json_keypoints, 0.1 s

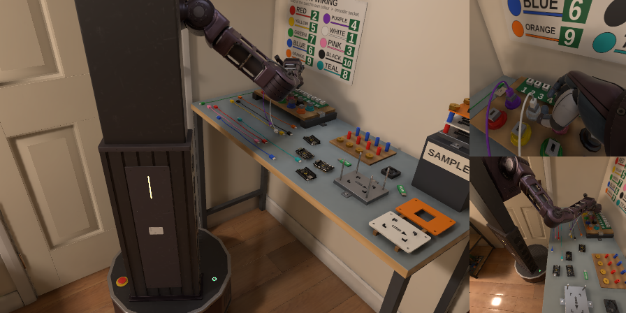R 402 -509 893, 50 33 -80, 57 -82 2, 10, tips 14 24 91, 14 55 92, 5 37 59, -9 34 51, -18 33 47. Base. Camera -1053 -221 1446, 85 -4 -53, -4 -100 1
{"arm": {"points": [341.9, -548.4, 989.6, 393.1, -497.1, 892.9, 410.1, -521.5, 893.5], "thumb": [14.4, 23.8, 90.6], "index": [14.4, 55.0, 91.9], "middle": [5.4, 37.2, 59.4], "ring": [-8.5, 34.4, 50.9], "little": [-18.3, 33.2, 47.1]}, "base": [0.0, 0.0, 0.000]}

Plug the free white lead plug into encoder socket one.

{"arm": {"points": [342.0, -548.5, 989.1, 393.4, -497.4, 892.3, 409.9, -521.2, 892.9], "thumb": [14.2, 23.7, 90.6], "index": [14.8, 54.3, 91.8], "middle": [5.4, 36.4, 62.6], "ring": [-8.5, 34.2, 53.1], "little": [-18.0, 33.1, 47.9]}}
